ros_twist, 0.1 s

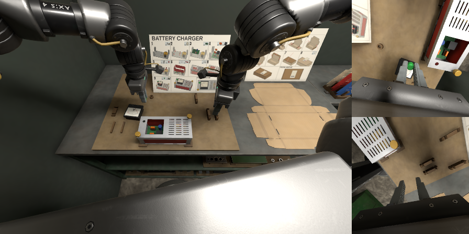R 389 -230 168, 0 0 -100, 89 -45 0, 29. L 523 53 149, 1 0 -100, -98 20 -1, 16. Base. Head -11 55. Camera 121 -14 544, 56 -11 -82, -19 -98 0

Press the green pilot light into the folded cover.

right_twist: {linear: {x: 0.000, y: 0.000, z: 0.000}, angular: {x: 0.00, y: 0.00, z: 0.00}}
right_gripper: {position: 0.029}
left_twist: {linear: {x: -0.210, y: 0.039, z: -0.004}, angular: {x: 0.00, y: 0.00, z: 0.00}}
left_gripper: {position: 0.000}
cmd_vel: {linear: {x: 0.000, y: 0.000}, angular: {z: 0.00}}
head: {pan: 0.00, tilt: 0.00}
